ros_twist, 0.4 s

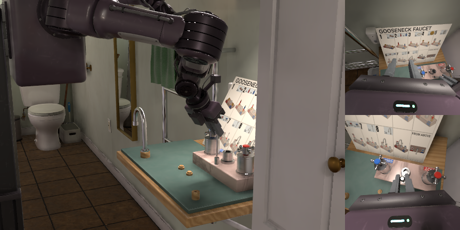R 528 -93 159, 57 19 -80, 31 -95 0, 13. L 598 146 350, 65 -13 -75, -20 -98 -1, 34. Base. Camera -127 -1214 522, 40 89 -23, 91 -41 -1

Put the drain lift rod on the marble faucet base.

right_twist: {linear: {x: 0.000, y: 0.000, z: -0.022}, angular: {x: 0.00, y: 0.00, z: 0.00}}
right_gripper: {position: 0.000}
left_twist: {linear: {x: 0.000, y: 0.000, z: 0.000}, angular: {x: 0.00, y: 0.00, z: 0.00}}
left_gripper: {position: 0.034}
cmd_vel: {linear: {x: 0.000, y: 0.000}, angular: {z: 0.000}}
